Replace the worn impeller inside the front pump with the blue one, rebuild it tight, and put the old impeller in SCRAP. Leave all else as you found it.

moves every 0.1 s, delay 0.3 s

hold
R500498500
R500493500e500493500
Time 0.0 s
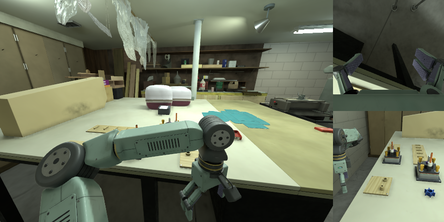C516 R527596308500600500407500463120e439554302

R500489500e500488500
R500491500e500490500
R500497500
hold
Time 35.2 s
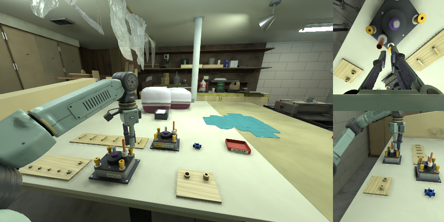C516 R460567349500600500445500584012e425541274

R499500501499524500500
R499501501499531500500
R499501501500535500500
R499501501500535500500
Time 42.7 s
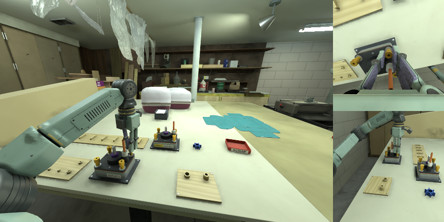C516 R458573351500600500594500467018e420552279

R501498499500445500500e504489494
R501498499500444500500e502495498
R502498499500446500500e501498500
R502498499500445500500e501500501
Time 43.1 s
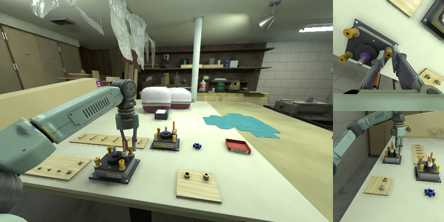C516 R458573351500600500588500547018e422545274

R502497500500444499500e502498500
R502497500500447499500e501500501
R503497500500446500500e502496499
R503497501500445500500e503494499
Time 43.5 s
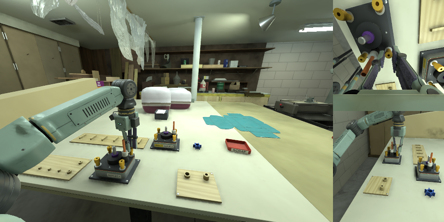C516 R458573351499600500525500597018e423544274

R502497501501449500500e503495499
R502497501501468499500
hold
hold
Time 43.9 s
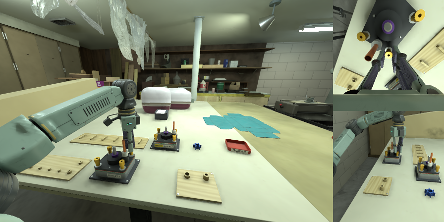C516 R458573350499600499447500585018e423542273

R502497502
R500500500500500500500
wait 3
R501498501500501500510
R502497502500506500505
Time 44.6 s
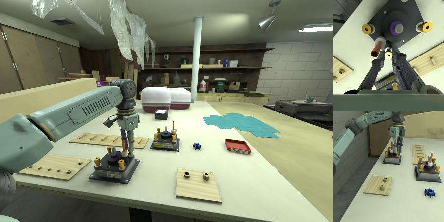C516 R457573350500600499432500573018e423541272

R502497502501524500500
R500500502500543500500
R499501501500552500500
R500501500500554500500
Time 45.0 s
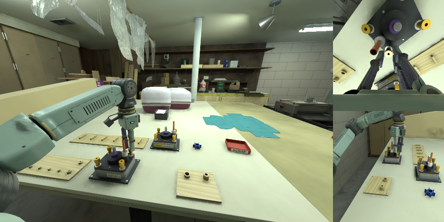C516 R458572351500600500438500579023e424542273

R500501500500554500500e494521512
R500501500500553500500
R500501500500554500500e499508506
R500500500500553500500e500500500
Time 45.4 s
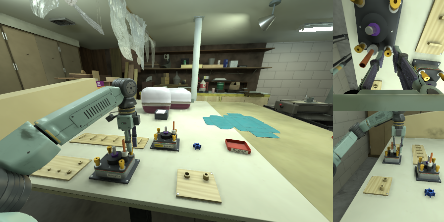C516 R458572351500600500511500599023e421548277

R500500500500553500500e500499500
R500501500500554500500e500500500
R500501500500553500500e500500500
R500500500500553500500e500500500
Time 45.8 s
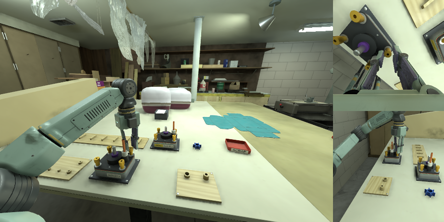C516 R458572351500600500580500560023e420553280

R500500500500553500500e500500500
R500501500500550500490e500500500
R499501500500532500500
R499500499500509500500
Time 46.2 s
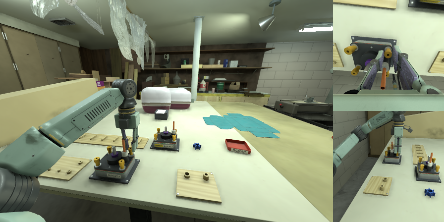C516 R458573351500600500599500483023e420553280

R500499499500481500500
R500499499500457500500
R500499499500447500494
R500499499500445500500
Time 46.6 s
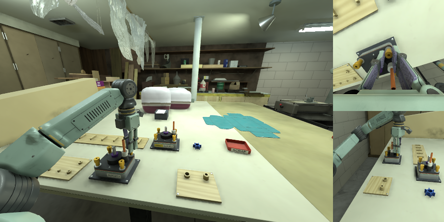C516 R458573351500600500587500451018e420553280

R500499499500445500500
R501498499500446500500e504489494
R501498499500444500500e503494498
R501498499500446500500e502498500
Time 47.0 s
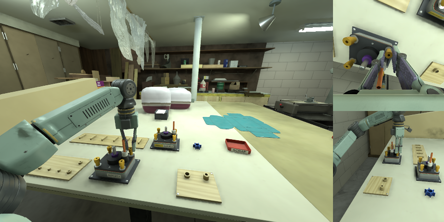C516 R458573351500600500596500527018e422546276

R502498500500446500500e501500502
R502498500500445500500e502498501
R502497500500446500500e501500502
R502497500500446499500
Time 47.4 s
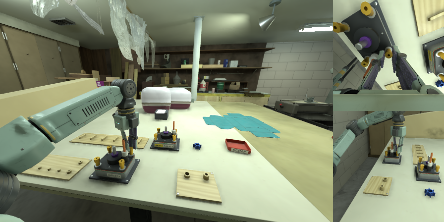C516 R457573351500600500545500590018e423543273

R502497501500445499500e506488494
R502497501500450500500e505491497
R502497501500469500500
R502497501501489500500
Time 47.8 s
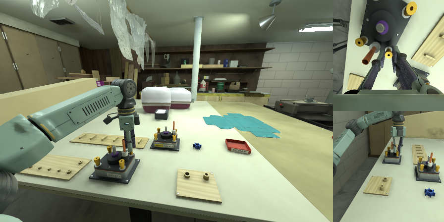C516 R458573350500600500464500593018e423542273

hold
hold
R500500500500500500500
hold
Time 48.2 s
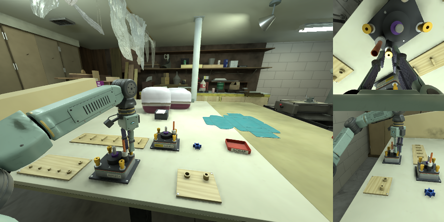C516 R458573350499600499431500572018e425540272

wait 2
R501498501500502500510
R501497502501507500505
R501497502501525499500
R500500501500544500500
R500501501500552500500e492521514
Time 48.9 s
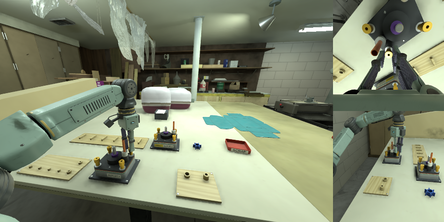C516 R458572351500600500433500574020e425539272

R500501500500553500500
R500501500500554500500
R500501500500553501500
R500501500500553501500
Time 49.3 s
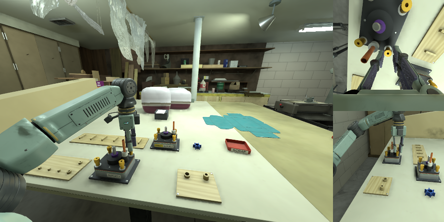C516 R458572351500600500491500600023e422545275

R500501500500553500500e499506504
R500500500500553500500e500500500
R500500500500554500500e501498500
R500501500500554500500e500500500
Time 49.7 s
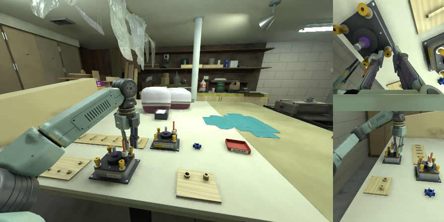C516 R458572351500600500566500575023e420553280

R500501500500553500500e500500500
R500500500500553500500e500500500
R500500500500551500490e500500500
R499500500500533500500
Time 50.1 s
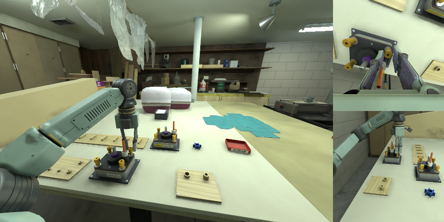C516 R458572351500600500600500504023e420553280

R499500500500509500500
R500500500500481500500
R500500499500457500500
R500500499500448500494
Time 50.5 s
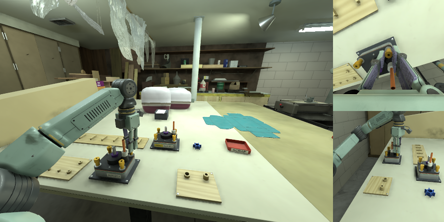C516 R458572351500600500585500448018e420553280

R500499499500446500500
R500499499500445500500
R501499499500445500500e504490495
R501499499500445500500e502495498
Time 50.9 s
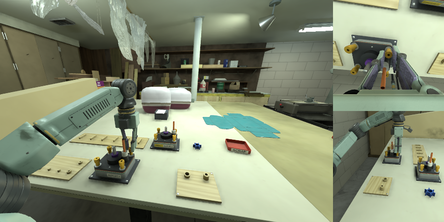C516 R458572351500600500600500507018e421548277

R501499499499446500500e501498500
R501498500500446500500e501500501
R502498500500445500500e502498500
R502498500500447500500e500500501
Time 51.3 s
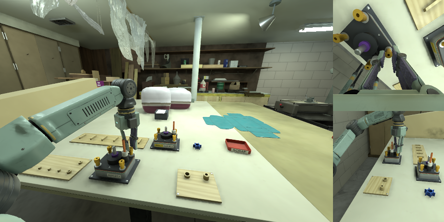C516 R458573351500600500562500578017e423543274

R502498500500445499500e502496499
R502498500500445499500e502498500
R502498501500450500500e503496499
R502497501500469500500
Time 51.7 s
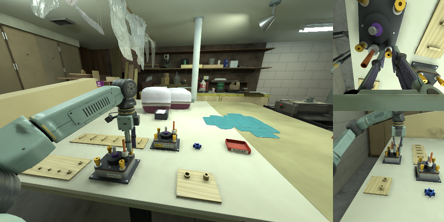C516 R458573351499600500484500599018e423543274

R502498501501489500500
R501498501
hold
R501498501
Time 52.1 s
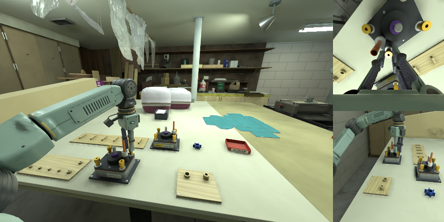C516 R458572351500600499432500573018e424541273

R501491500
R501484499500501500500
R503486497500506500500e502499503
R505492496500512500500
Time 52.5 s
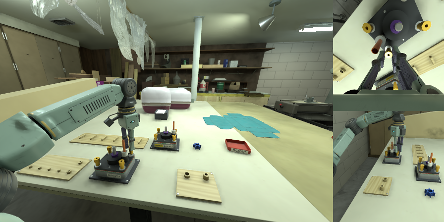C516 R458571351500600500432500573018e424541273

R506498495500524500500
R507501494500535500500
R510502492499542500500
R512503490499546500500e493518510
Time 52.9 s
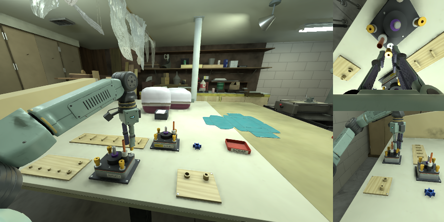C516 R460566350500600500443500582017e425540274

R513503489500549500500e493518509
R513503489500549500500e495511504
R513503489500550500500e498505502
R512503490499548500500e498504501
